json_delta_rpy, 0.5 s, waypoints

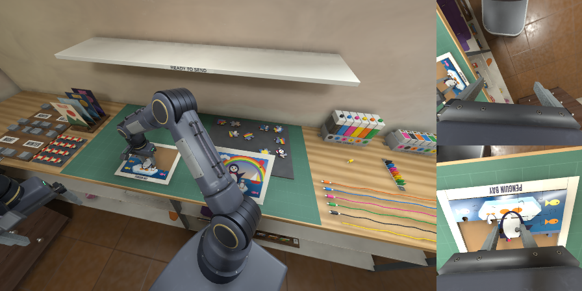R 571 -228 25, 0 0 -100, 90 43 0, 45. L 437 88 240, 0 0 -100, 0 100 0, 110. Base. Head -53 49. Camera 20 -63 674, 39 -53 -75, -80 -60 0

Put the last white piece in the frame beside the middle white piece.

{"right": {"rotation": {"roll": 0.0, "pitch": -0.1, "yaw": 0.0}, "grip": 0.51}, "left": {"position": {"x": 0.1, "y": 0.0, "z": -0.1}, "rotation": {"roll": 0.0, "pitch": -0.1, "yaw": 0.0}}, "base": {"forward": 0.0, "left": 0.1, "turn_left": 0.0}}
